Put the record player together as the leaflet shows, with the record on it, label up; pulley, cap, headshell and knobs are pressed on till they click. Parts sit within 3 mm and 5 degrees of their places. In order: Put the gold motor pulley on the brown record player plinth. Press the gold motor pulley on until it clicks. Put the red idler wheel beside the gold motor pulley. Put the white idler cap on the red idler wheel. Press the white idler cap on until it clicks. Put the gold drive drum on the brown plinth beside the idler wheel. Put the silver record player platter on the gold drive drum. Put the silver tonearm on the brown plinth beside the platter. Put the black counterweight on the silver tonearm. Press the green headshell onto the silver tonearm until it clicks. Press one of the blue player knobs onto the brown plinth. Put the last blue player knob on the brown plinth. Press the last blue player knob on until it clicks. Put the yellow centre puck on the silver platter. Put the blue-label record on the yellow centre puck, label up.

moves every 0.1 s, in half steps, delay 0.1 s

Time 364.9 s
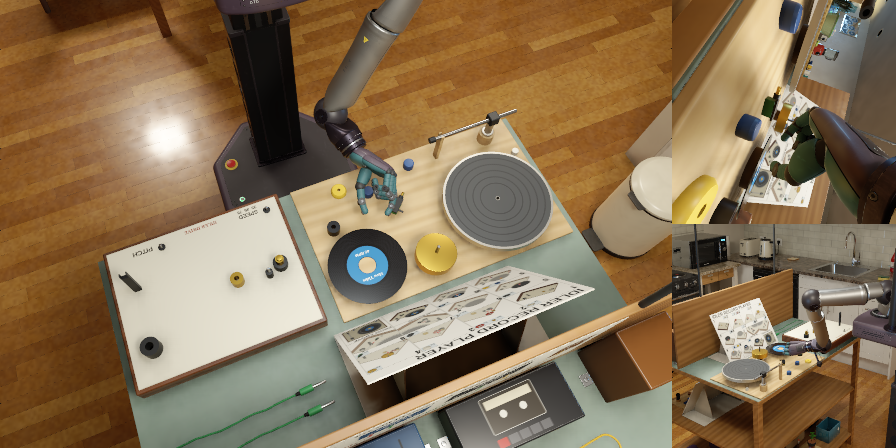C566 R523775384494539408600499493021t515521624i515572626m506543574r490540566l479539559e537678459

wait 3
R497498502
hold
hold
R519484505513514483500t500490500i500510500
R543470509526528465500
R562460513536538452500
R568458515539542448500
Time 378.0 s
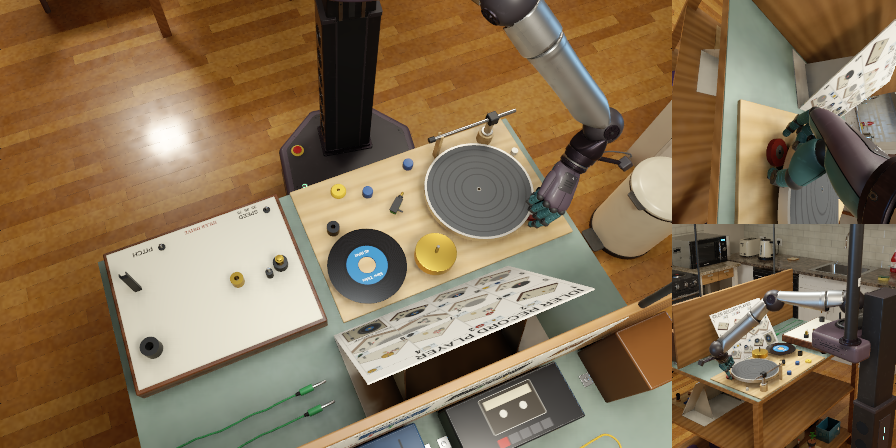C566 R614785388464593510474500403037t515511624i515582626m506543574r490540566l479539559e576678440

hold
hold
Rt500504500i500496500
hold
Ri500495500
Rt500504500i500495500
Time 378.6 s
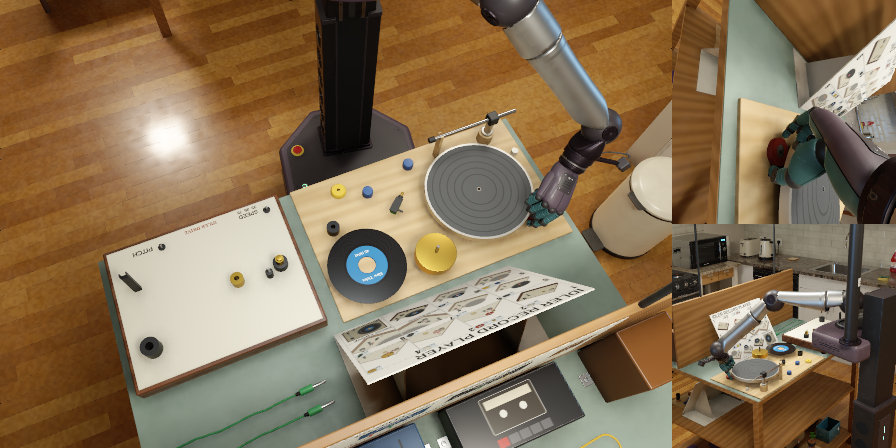C566 R614785388464593510474500403032t515515624i515579626m506543574r490540566l479539559e576678440

Ri500494500
Rt500504500i500494500
Rt500504500i500494499
Rt500504500
Rt500502500i500496499
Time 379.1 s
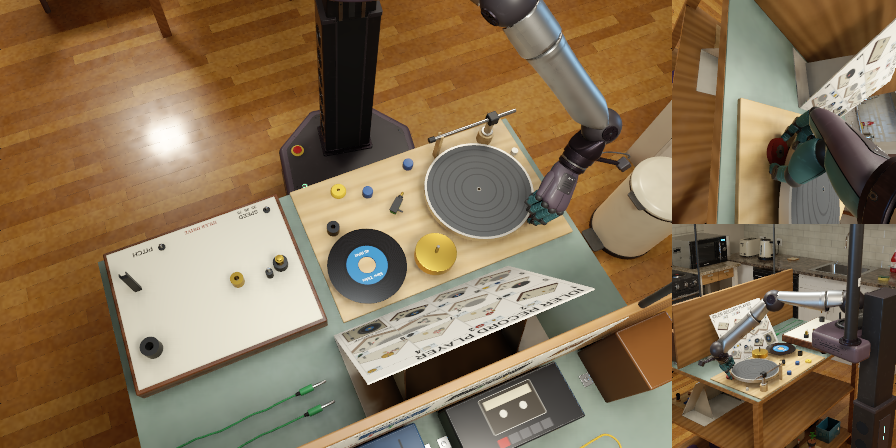C566 R614785388464593510474500403024t515518624i515572625m506543574r490540566l479539559e576678440

Rt501507499i501492499m500500498r500500498l500500498
Rt501509499i501491499m500500497r500500497
Ri501491499m500500497r500500497l501500497
Ri501491498m500500497r500500497
Rm500500497r500500497l501501498
Rt501509498m500500497r500500497l500500498
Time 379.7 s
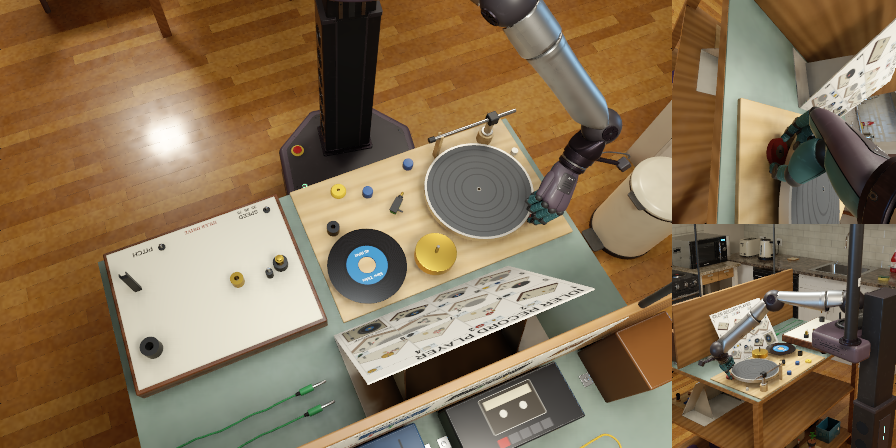C566 R614785388464593510474500403023t515519624i515571626m506543570r490540563l479539556e576678440

hold
Rm500500497r500500497l500500498
R502496496
R513494487m500500497r500501498l500501498
R523492476
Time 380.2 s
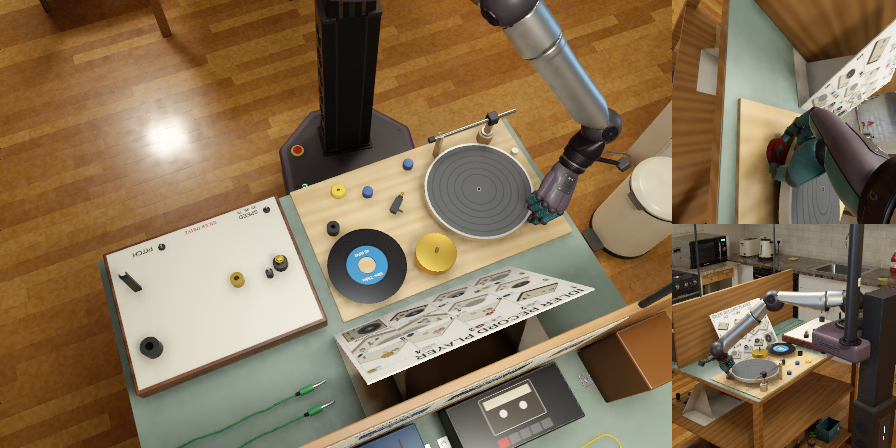C566 R614785388464593510474500403023t515519624i515571625m506543566r490540559l479540553e576678440

R528492473
R524480474m500501499r499501499l500501499
R516454481
R502426485
R478404488499498498500m500501499r500501499
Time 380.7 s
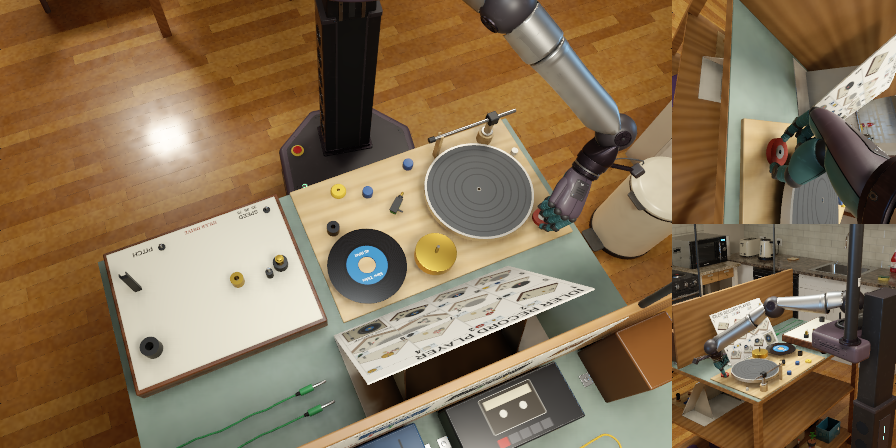C566 R619782382464593510474500403023t515519624i515570625m506544563r490541557l478541551e578684443

R443404483500496500500
R402418478500496500500e434368454
R370440472500494500500e426380456
R352458469500494500500
R346470468500492500500
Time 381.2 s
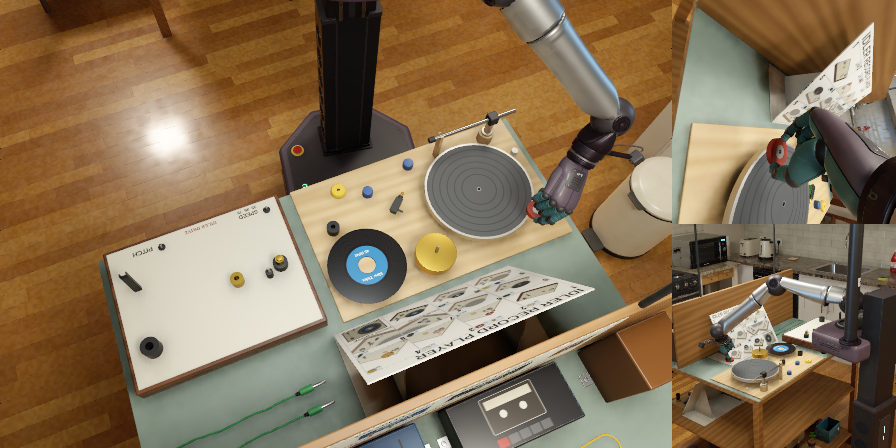C566 R606764378464593508477500403024t515519624i515570625m506545562r490542556l478541551e568659435

R345478469500490500500
R346482471500490500500
R345484469501490502500
R346488468501490502500
R345488469501492502500
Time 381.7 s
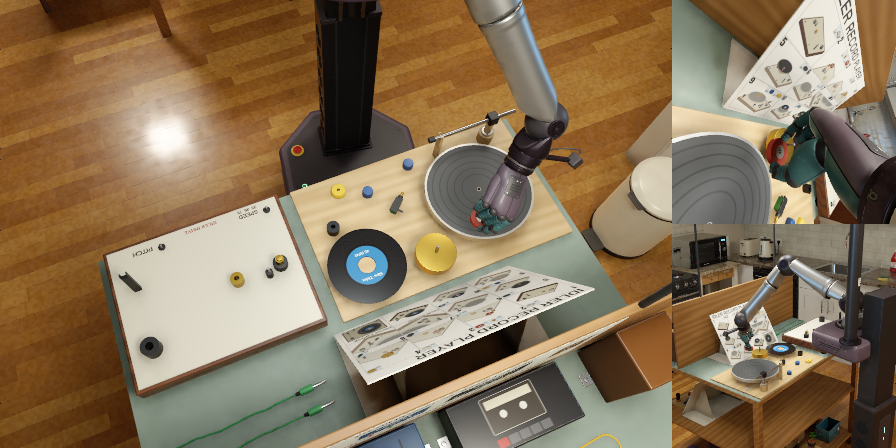C566 R574760370463593506484500401024t515519624i515570625m506545562r490542556l478541551e549642429

R346490468500492500500
R345490469500492500500
R345492469500492500500
R345492469500492500500
R345492469500492500500
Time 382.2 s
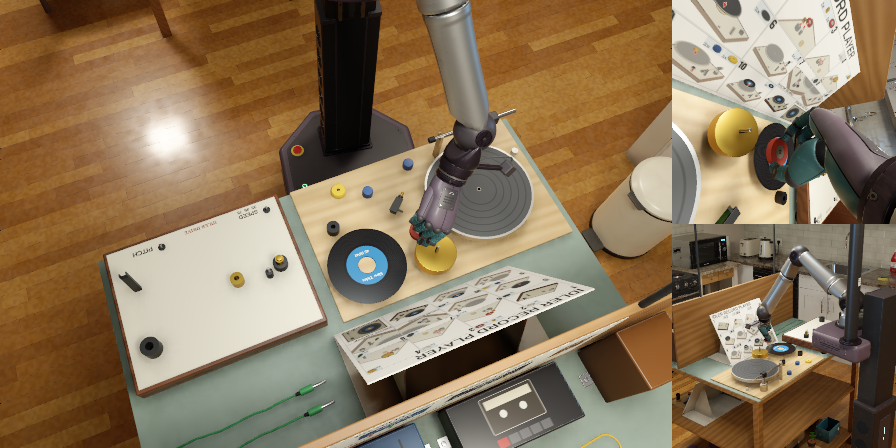C566 R541758363462593504490500401024t515519624i515570625m506545562r490542556l478541551e532634427

R345490466500490500500
R346490468499490498500
R346490468499490498500
R346490468500490500500
R350492470500488500500
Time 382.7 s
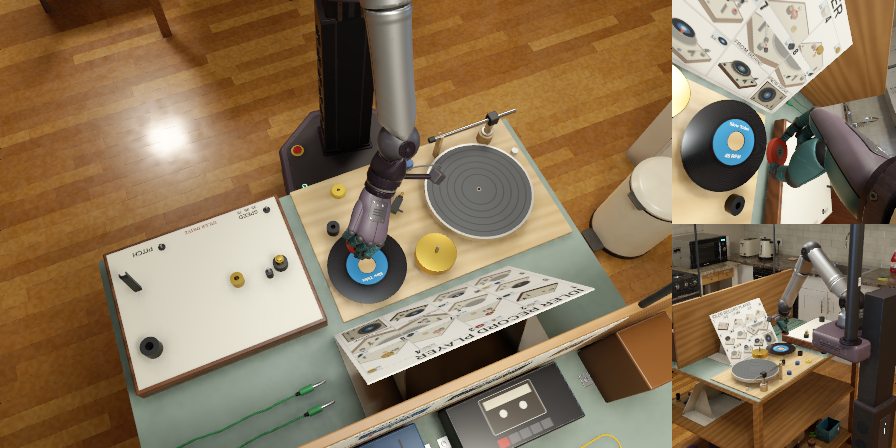C566 R508756356463593501497500400024t515519624i515570625m506545562r490542556l478541551e515631427

R357492473500490500500
R367492474
R377492475500496500500
R387494476
R410506480
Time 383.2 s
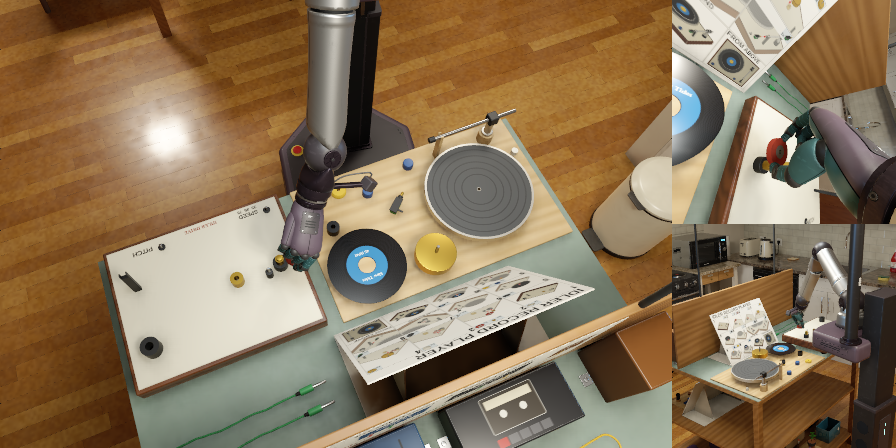C566 R478755349463593499503500400024t515519624i515570625m506545562r490542556l478541551e500633428

R443528488498498501500
R472536496
hold
hold
hold
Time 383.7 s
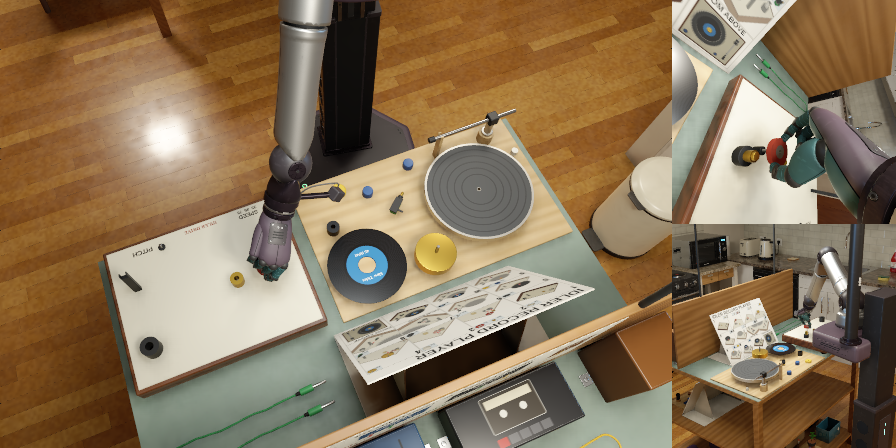C566 R465759346462593499504500400024t515519624i515570625m506545562r490542556l478541551e492640427

R501500502499500498500
R501500502
hold
hold
R503502501e501506497
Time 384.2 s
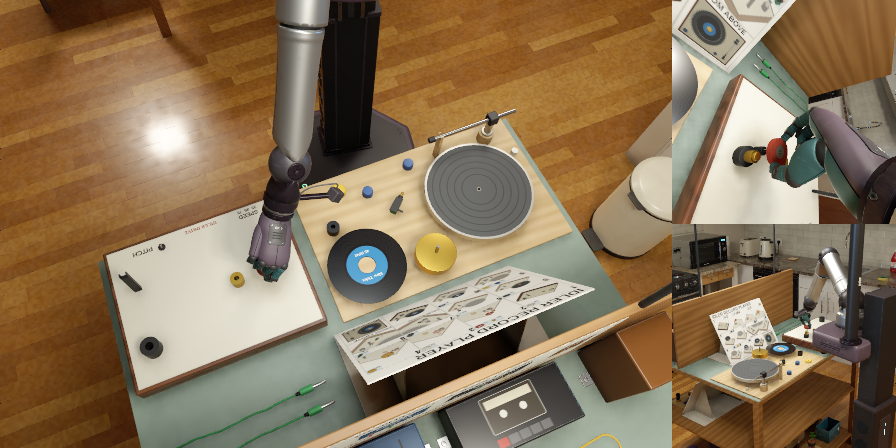C566 R465760346463593498504500400024t515519624i515570625m506545562r490542556l478541551e491640427

R504504502e498508497
R504508502e496510498
R501510502e496510498
R499510503e495512496
R499510503e493512497
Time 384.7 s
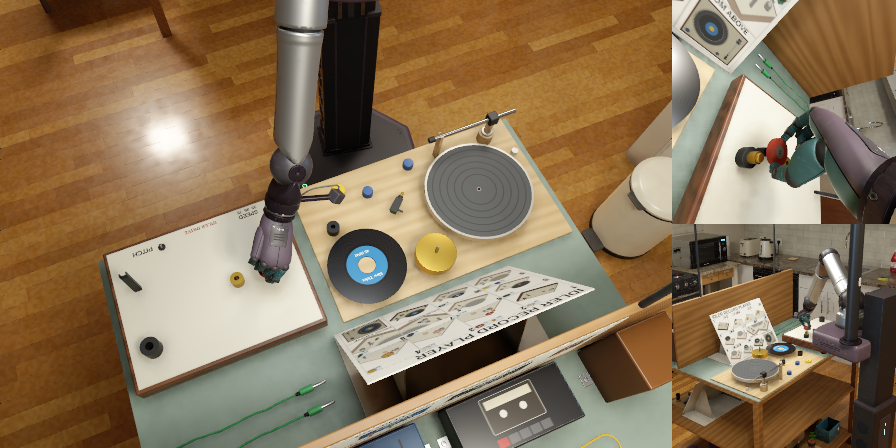C566 R466761346463593498504500400024t515519624i515570625m506545562r490542556l478541551e490641427

Re500510496
hold
hold
hold
hold
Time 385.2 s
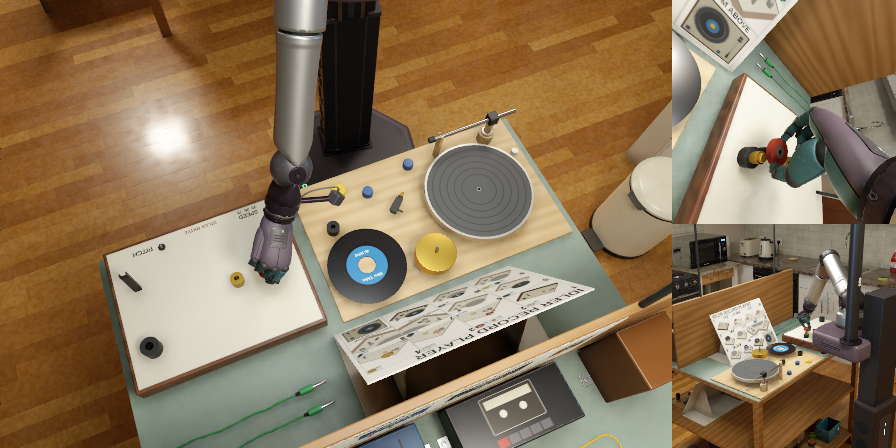C566 R466763346463593498504500400024t515519624i515570625m506545562r490542556l478541551e489642426

hold
hold
R504498502
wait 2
R502498503
hold
